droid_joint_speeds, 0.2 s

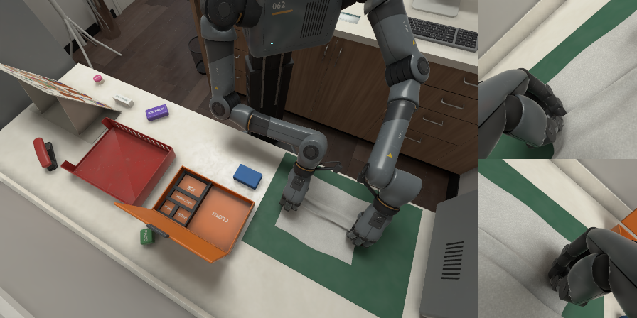R joints 21 13 -44 90 -13 -94 88, 560 -100 16, 1 1 -100, 74 -67 0, 0, tips 17 50 119, 25 58 123, 6 61 122, -14 59 121. L joints 51 26 -55 64 59 -44 -3, 698 53 17, 1 -1 -100, -74 68 -1, 0, tips 17 -51 118, 25 -62 124, 6 -59 123, -14 -58 121. Torso joints 797. Base. Camera 747 -298 800, -45 5 -89, 22 97 -5

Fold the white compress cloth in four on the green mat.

[0.01, 0.00, 0.00, -0.01, 0.00, 0.00, 0.00, 1.00, 0.003, 0.023, -0.013, -0.002, -0.016, -0.006, 0.000, -0.008, -0.002, 0.000, 0.000, 0.000, 0.01, -0.01, 0.00, -0.02, 0.01, 0.00, -0.01, 1.00, 0.003, -0.029, -0.020, 0.000, 0.013, -0.009, 0.000, 0.008, -0.001, 0.000, 0.000, 0.000, 0.000, 0.000, 0.000, 0.00]
